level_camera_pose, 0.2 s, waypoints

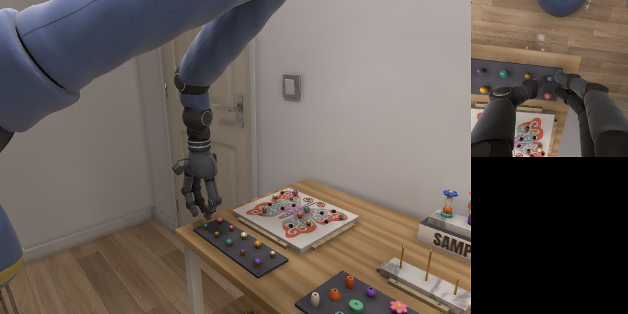R -105 438 855, -1 100 1, -66 -1 75, 16, tips 0 -20 177, 15 19 178, -15 18 178. Camera 512, -1 32 95, 100 4 0
R474610464499600501434499575016t500500500i500500500m500500500

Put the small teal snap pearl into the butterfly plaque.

Ri500499500m500501500
